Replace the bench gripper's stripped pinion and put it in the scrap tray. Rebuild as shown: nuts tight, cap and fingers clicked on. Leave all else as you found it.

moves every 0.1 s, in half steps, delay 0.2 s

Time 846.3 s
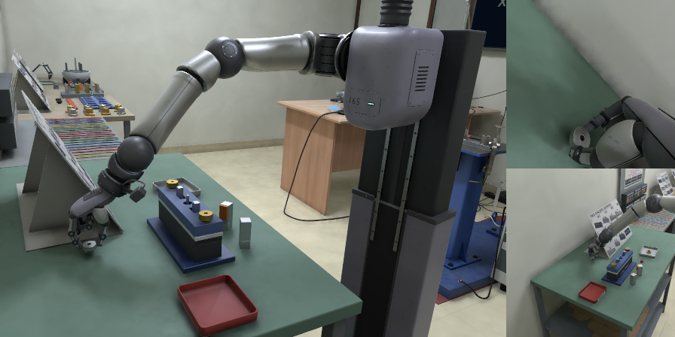C518 R423607436500600500405500469013t513522604i513557605m506538553r492536547e485517488

Rt500507499m500499501
Ri501494499r500499501
hold
hold
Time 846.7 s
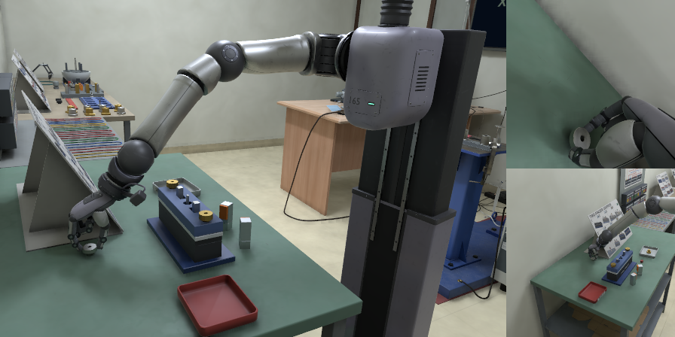C518 R423607436500600500405500469014t513521605i513557605m506537554r492536548e485517488

Rt500504499i500497499
R502498499t500499500i500499500r500501499
Rt500498500i500501500
Rt500497500i500503500
Rt500496500i500504500
Rt500494500i500506500m500500502r500499502
Rm500500505r500499504
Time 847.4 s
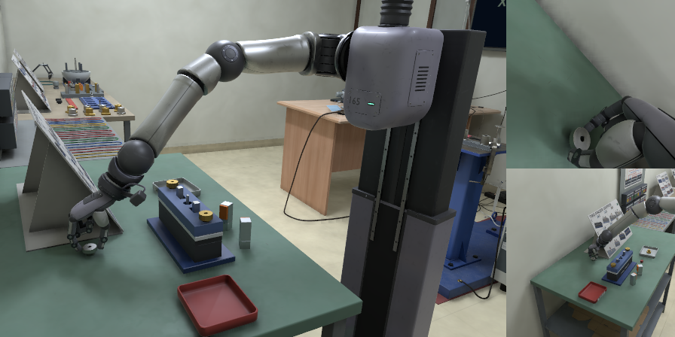C518 R423607436500600500405500469020t512517605i512561605m506537554r492536547e485517488

Rt500497500r500499504
R504492500t500499500m500500505r500499505
R506472499m500500504r500499504
R512444502t500501500r500499503
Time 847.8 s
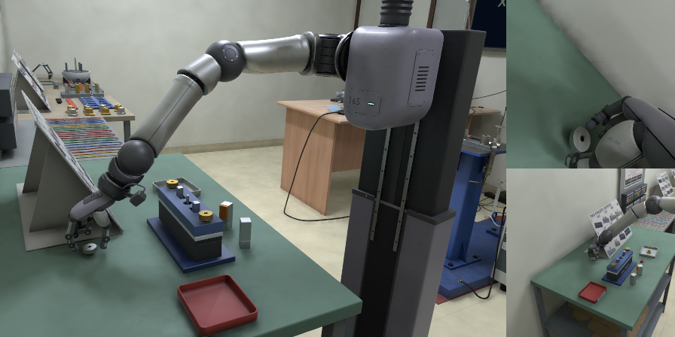C518 R423607436500600500405500469025t512513605i512565605m506537560r492535553e485517488

R535420507r500499502
R563404515
R591404529
R604410540500506500500
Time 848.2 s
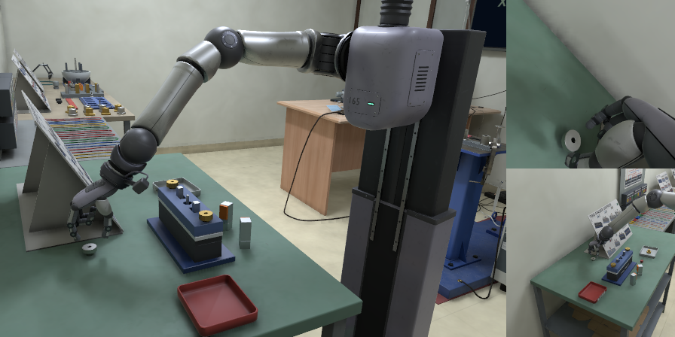C518 R427597436499600500405499469024t512514605i512565605m506537562r492534555e484505490

R605426549499534498500
R595438555499570498500
R577454552501604497500
R558466545502626499500
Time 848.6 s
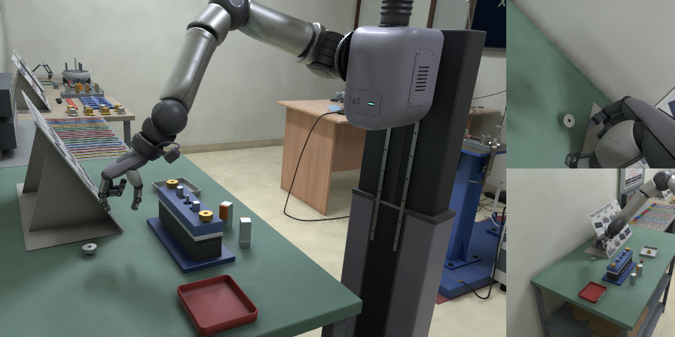C518 R443584444500600499401500489024t512514605i512565605m506537562r492534555e487487495

R545476539502636499500
R536482534502640499500
R532486534502642499500
R529488531501644497500
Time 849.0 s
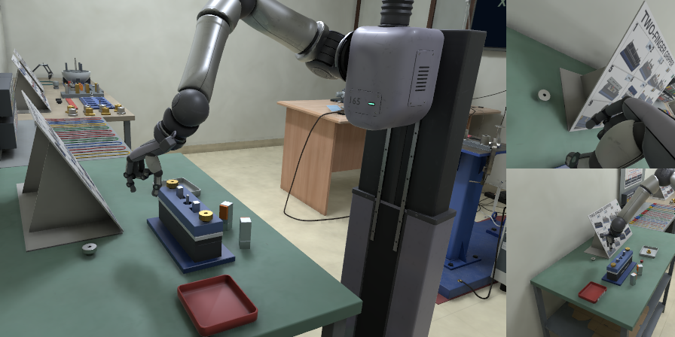C518 R449580451499600499418500557024t512514605i512565605m506537562r492534555e490484490

R526490530501644497500
R525492528501644497500
R523492527501642497500
R518492527501642497500
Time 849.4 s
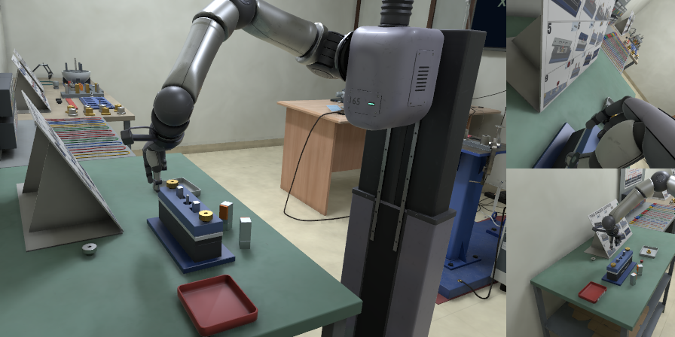C518 R452579455499600499472500596024t512514605i512565605m506537562r492534555e489491486

R516492528501642497500
R516492528500640500500
R514494529500640500500
R512494528500640500500e470524572
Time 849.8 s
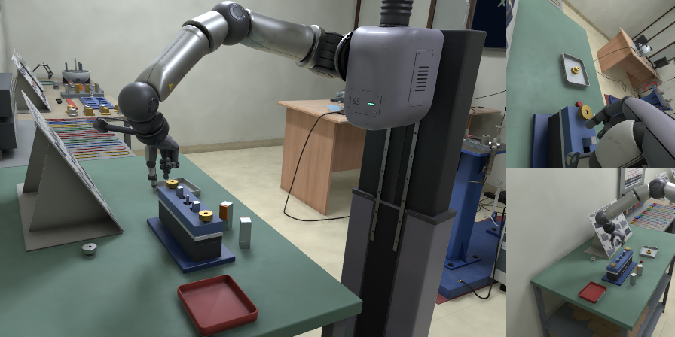C518 R455578460499600500555501584024t512514605i512565605m506537562r492534555e486499488

R512494528499642498500e466522599
R510494528499642498500e468522629
R510496528501642497500e477520645
R508496529501642497500e488516655
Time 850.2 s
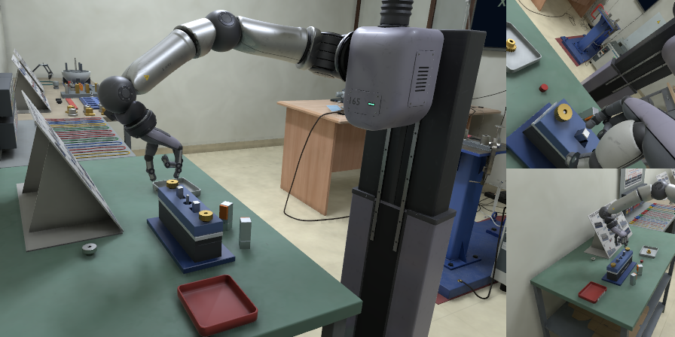C518 R456577464499600500597501522024t512514605i512565605m506537562r492534555e481502502

R507494527500642500500e501504656
R507494527500642500500
R509498527498642501500
R509502527497642499500
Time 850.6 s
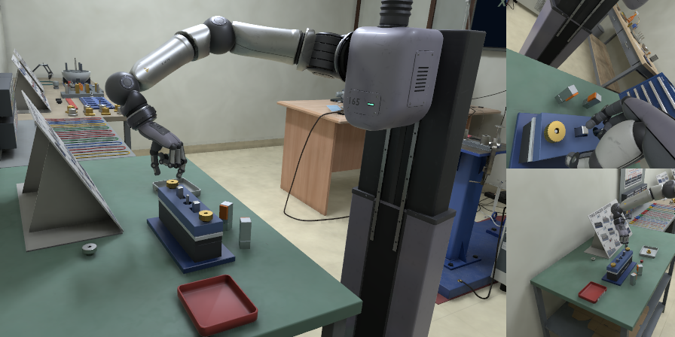C518 R457577468499600501590501457024t512514605i512565605m506537562r492534555e480503526

R508508525497636499500
R507512521497624499500
R507510510497588499500
R505506502497550499500
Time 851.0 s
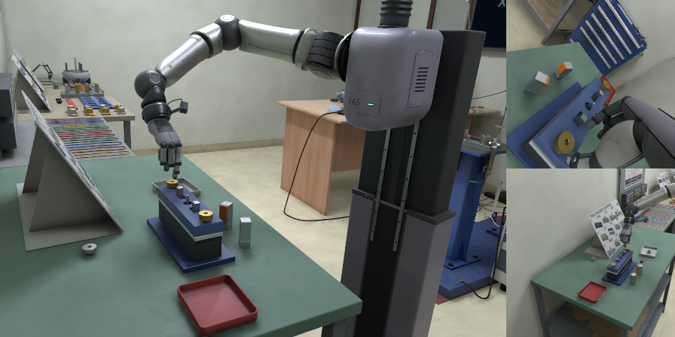C518 R458579473499600502530502405024t512514605i512565605m506537562r492534555e486502546

R504502498
hold
hold
hold
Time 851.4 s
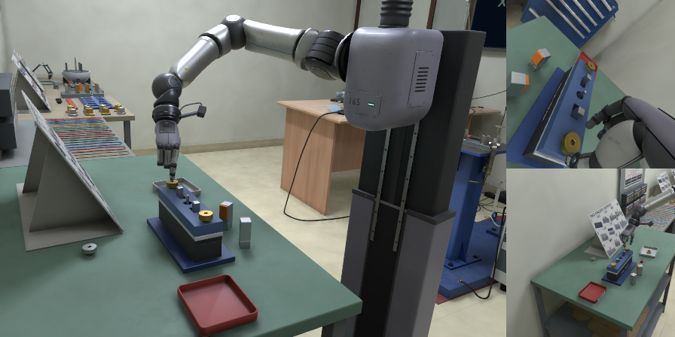C518 R458579473500600501516501401024t512514605i512565605m506537562r492534555e488502550

R500512500
R500524500
R500534500
R500534500498500501500
R502526499
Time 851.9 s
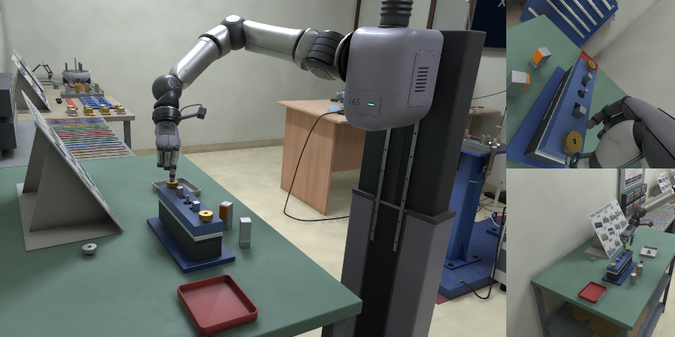C518 R458582474500600501516501401024t512514605i512565605m506537562r492534555e487502550

hold
hold
hold
R502498499
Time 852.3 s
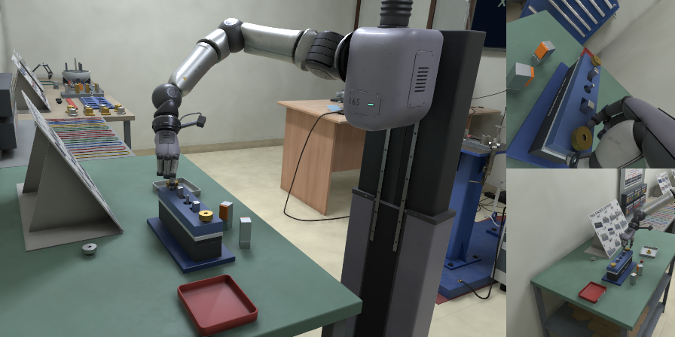C518 R458586474500600500516500401024t512514605i512565605m506537562r492534555e487504549

hold
Rt500504500i500496500
R502498499500498500500t500505500i500495500
R502498499500496500500t500505500i500495500
R502498499500494500500t500505500i500495500
R502498499500494500500t500505500i500495500
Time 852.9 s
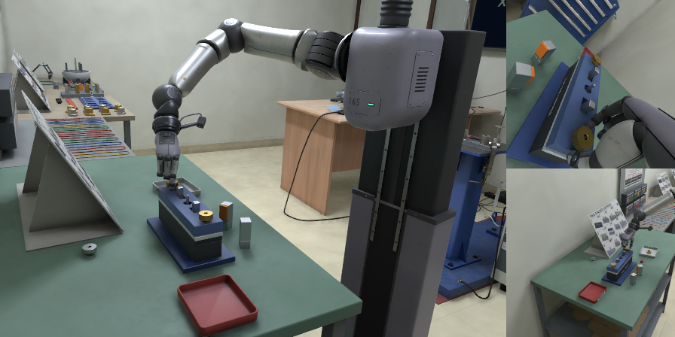C518 R458586474500600500517500401018t512518605i512560605m506537562r492534555e487504549

R502498499500494500500t500505500i500495500
R503498501500492500500t500505500i501500500
R503498501500490500500t500506498i501493498
R502498499500482500500t501511496i502487496m500500498r500500498
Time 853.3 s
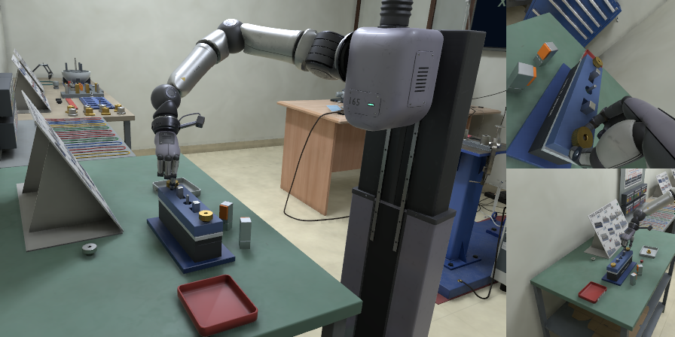C518 R458586473500600500520500402013t513522605i512558606m506537562r492534555e486504548

R502500499502448499500t502516495i503481494m500500497
R502498499503408501500r500500497
R502498499500378500500m500500497
R502498499500362500500r500500498
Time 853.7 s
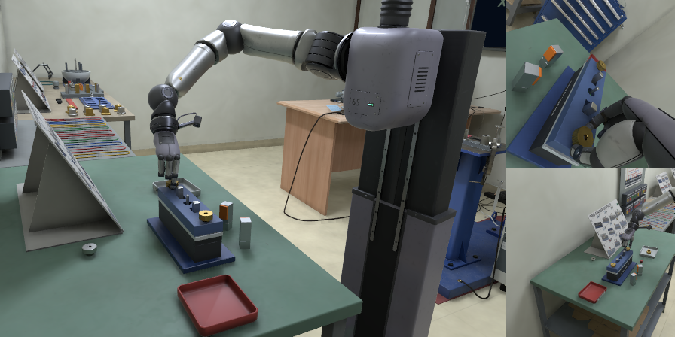C518 R458586474500600500535500406011t513524604i513557605m506537560r492534554e484505544

R502498499499358498500m500500497r500500498
R504498500499356498500
R504498500500354500500m500500497r500500498
R504498500500354500500
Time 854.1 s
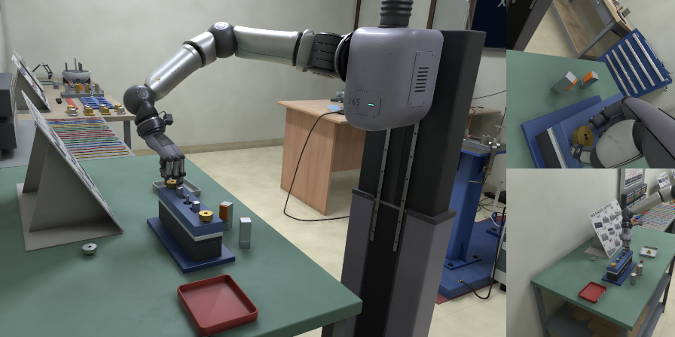C518 R458586473499600500592501462011t513524604i514557605m506537556r492534551e479508527

R503498501502354499500m500500498r500501498
R503498501502356499500
R503498501502356499500
R503498501503356501500m500501499r500501499
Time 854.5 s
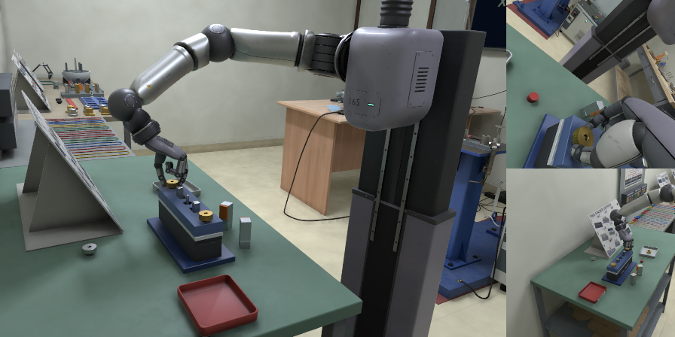C518 R458586473500600499592500539011t513524604i514557605m506537554r492534549e479508512

R501498502501356502500
R501498502501356502500
R501498502500356500500i501484495r500501499
R501498502502354499500
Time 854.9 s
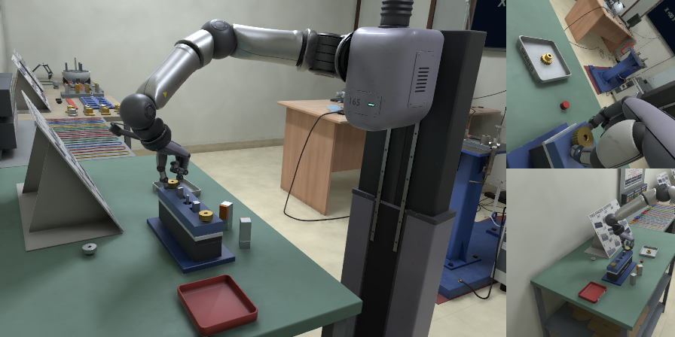C518 R458586473500600500547500588012t512523605i514556605m506538553r492535548e480504507

R501498502502354499500
R501498502500354500500
R500498500500356500500
R500500500500356500500
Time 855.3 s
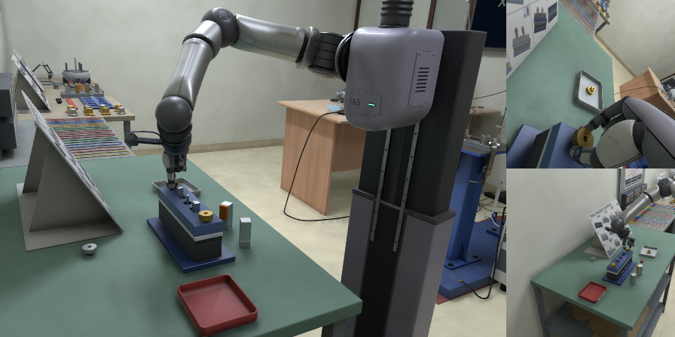C518 R458586474500600500461500592012t513522605i513555605m506538553r492536547e481497510

R502500499500356500500
R502500499500356500500t502518494i502487496
R502498499498356501500
R502500499497356499500e523490614
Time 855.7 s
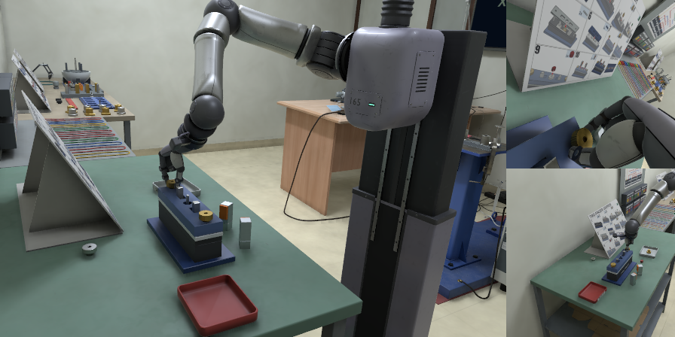C518 R458586474500600501412500547013t513521605i513554605m506538553r492536547e482492521

R504498498499354498500
R504498498500362500500
R504498498498398501500
R504498500498440501500t498518495
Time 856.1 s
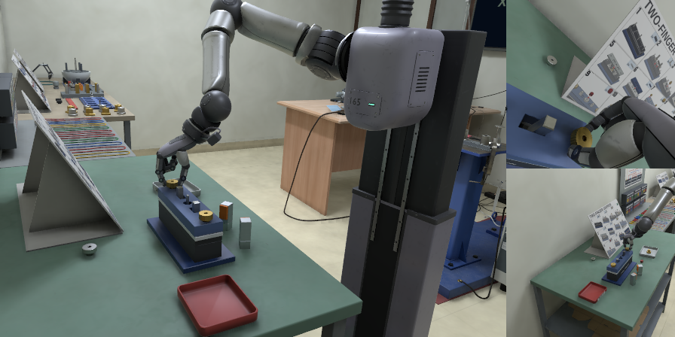C518 R457586474500600501404501472012t515522604i513555605m506538553r492536547e485489536

hold
hold
Rt498516495i503484495
hold
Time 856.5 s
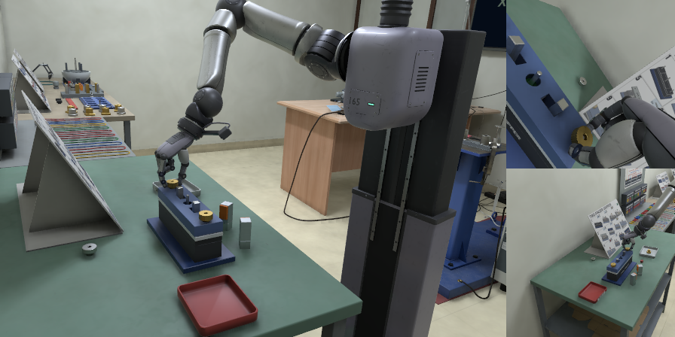C518 R458586474500600500420500440012t515523604i512556605m506538553r492536547e487489540

Rt498512497i502487497
R502498499500502500500t499504499i500496499
R502498499500506500500t500499500i499501500
R502498499500512500500t501498500i500502500
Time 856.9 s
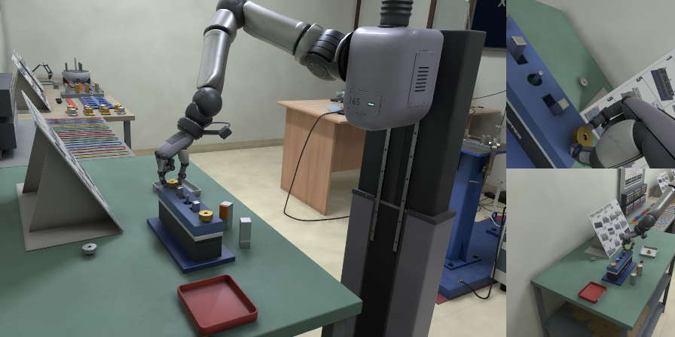C518 R458585474500600500420500440012t514523604i512557605m506538553r492536547e487489540

R502500499500522500500t500497500i500503500
R501500497500556500500t500497500i500503500
R501500497500592500500t500497500e479514457
R501498497500622500500t499497500m500499504r500499503
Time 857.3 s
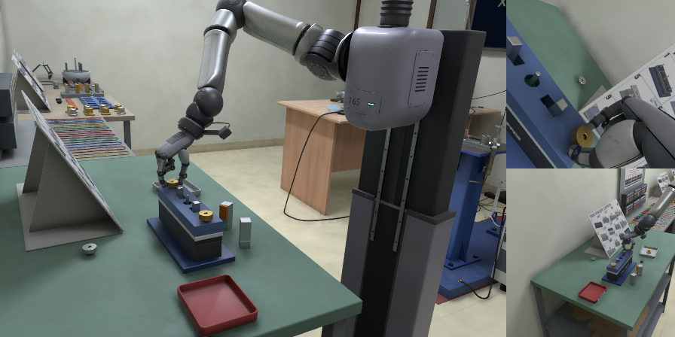C518 R458585474500600500416500446016t515520604i512560605m506538553r492536547e486489539

R502498499500634500500m500500505r500498505
R502498499501640502500t498499500m500500505r500498506
R504498498501640502500m499500505r500499505
R506498498501642502500
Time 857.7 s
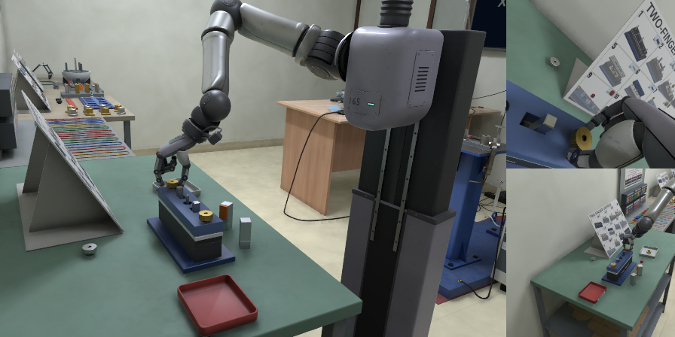C518 R457585474500600499401500515020t514517604i512562605m506538557r492534552e482491527

R506498498500642500500r500500502
R506498498500642500500m500500501
R506500498501640497500m500500501
R506500498501640497500
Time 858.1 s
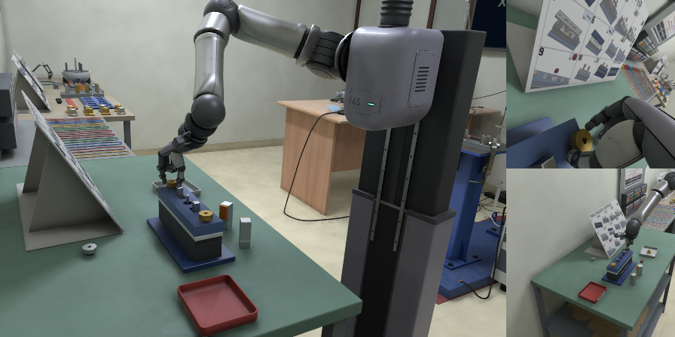C518 R457585474499600499440500580020t513517604i512562605m505537561r492534555e481495513

R506498498499640498500m500500501
R504498498500642500500
R504498498500642500500m500500501
R504498498500642500500
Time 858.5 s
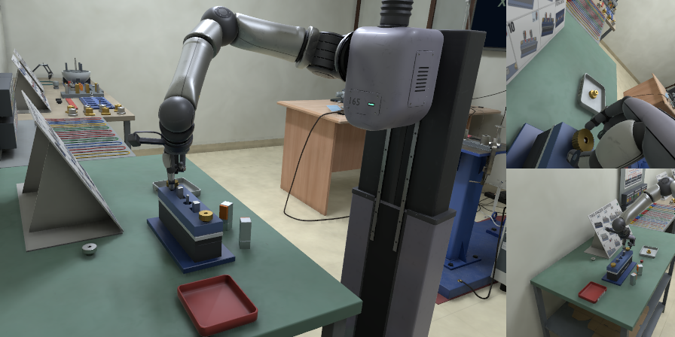C518 R458586474500600500503500600020t513517604i512562605m505537561r492534555e480501507

R504498498500640500500
R503498501500640500500
R503498501499640498500
R503498501499642498500
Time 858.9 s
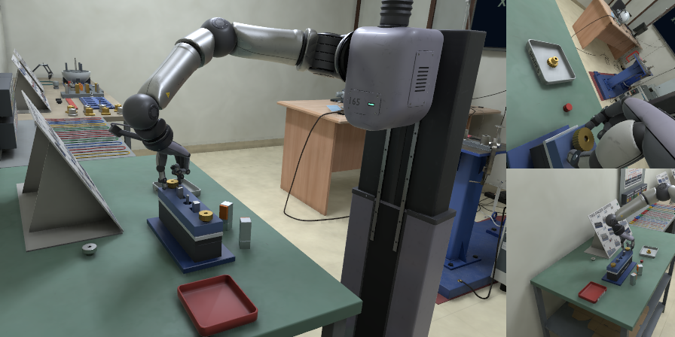C518 R458586473499600500578501563020t513517604i512562605m505537562r492534555e479507509

R503498501499642498500
R502498499500642500500
R502496499500642500500
R502496499500642500500
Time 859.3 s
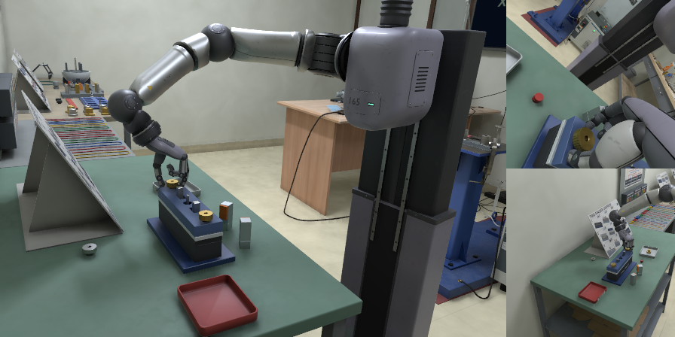C518 R458586474499600500600501501020t513517604i512562605m505537562r492534555e479508520

R503496501499642498500
R503496501497642499500
R504496498497634499500
R506496498496598500500
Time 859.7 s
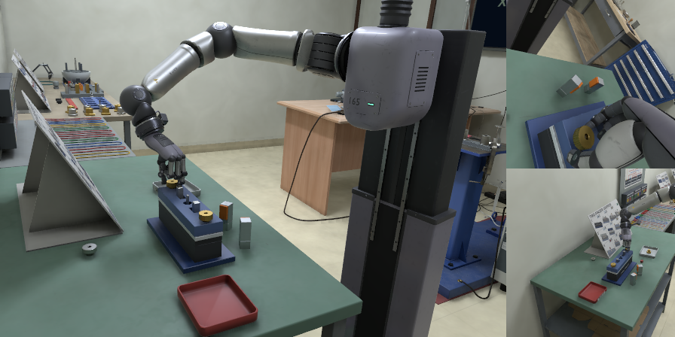C518 R457586474499600501573501431020t513517604i512562605m505537562r492534555e482506538

R505496496496558500500
R503498497497524499500
hold
hold
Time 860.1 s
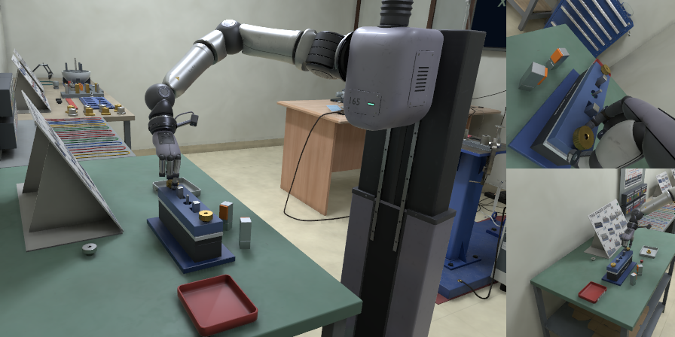C518 R458585474500600500528500404020t513517604i512562605m505537562r492534555e486505547

hold
R502498499500498500500t500504500i500495500
R502498499500496500500t500505500i500494500
R502498499500494500500i500494500
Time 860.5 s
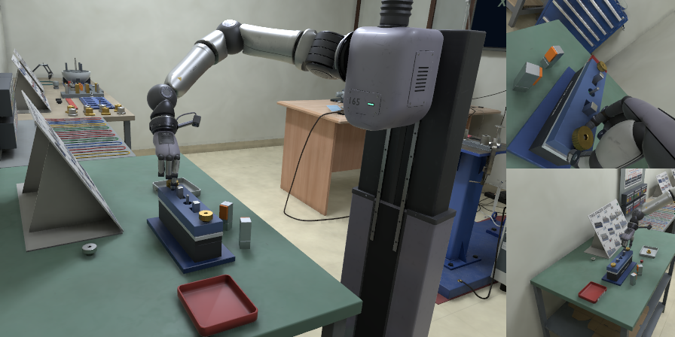C518 R458585474500600500528500404017t513519604i512560606m505537562r492534555e486505547

R502498499500492500500t500504500i500498500
R502498499500492500500t500504500
R502498499500492500500t500502500i501494499
R502498499501490502500t500508498i502487497m500500499r500500499
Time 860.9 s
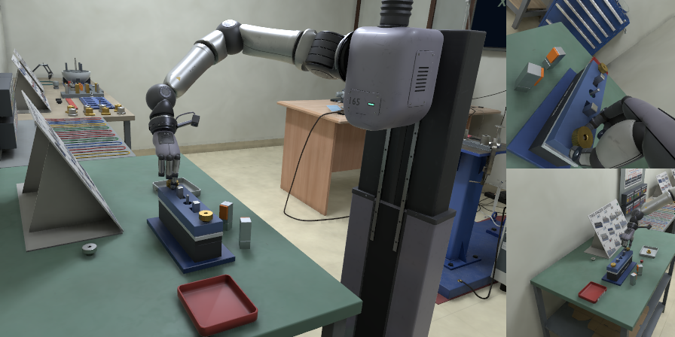C518 R458585474500600500531500405013t513522605i512559606m505537562r492534555e486505547

R502500499501482502500t501514495i503481494m500500497r500500497
R503500501501446502500t501516495i503480494
R503498501502404499500t501516495m500500497
R503498501502370499500m500500497r500500498
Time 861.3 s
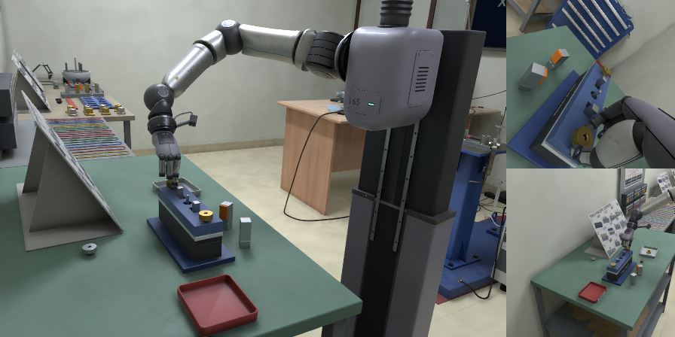C518 R458585474499600500546500411011t513524604i512557606m505537559r492534552e485505545

R502498499502354499500r500500498
R502498499499348498500m500500497r500500498
R503498501499346498500
R503498501499346498500m500500498r500500498
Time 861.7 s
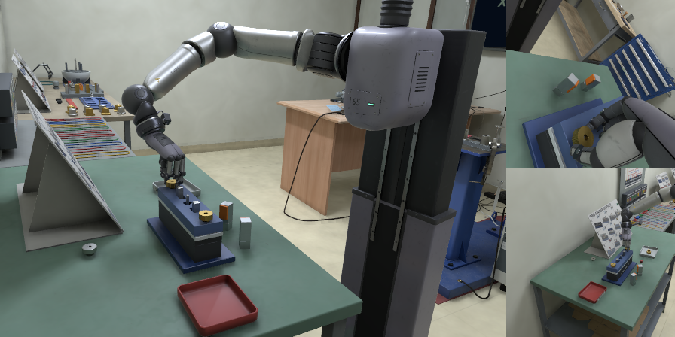C518 R458585473499600500591501459011t513524604i512557606m505537556r492534550e480507528

R503498501502346499500m500500498
R503498501503348501500
R503498501503348501500m500501498r500501499
R503498501500348500500
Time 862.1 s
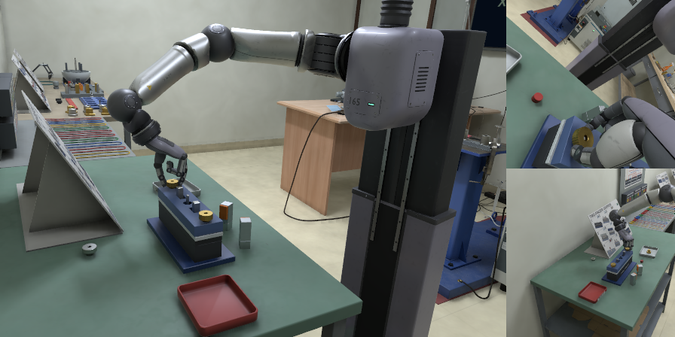C518 R458585473500600500592500540011t512523604i512556606m505537554r492534549e479508512

R501498502500346500500
R501498502500346500500
R500498500503346501500r500501499
R500500500501346502500
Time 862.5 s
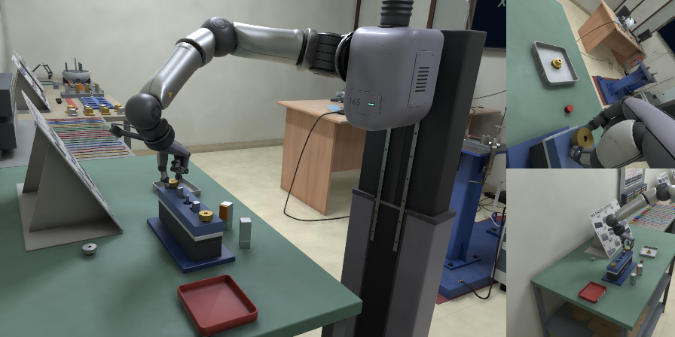C518 R458585474500600499533501594012t512522604i512555606m505538553r492535548e480503507

R500500500501346502500
R502500499500348500500
R502500499500348500500e506464569
R502500499500348500500
